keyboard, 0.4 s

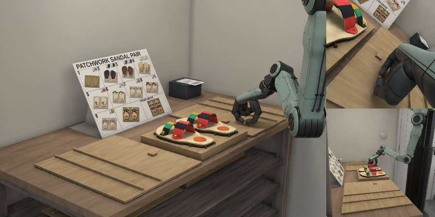R 334 657 1954, -3 100 2, -78 -4 63, 0, tips 22 41 128, 25 68 130, 8 53 85, -13 48 75. Base. Camera 673, 0 29 96, 100 -1 0

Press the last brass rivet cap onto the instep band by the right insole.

> a41 r33 s21 thumb 1 3 -1 index 0 -3 -1 middle 0 0 -4 ring 0 1 -2
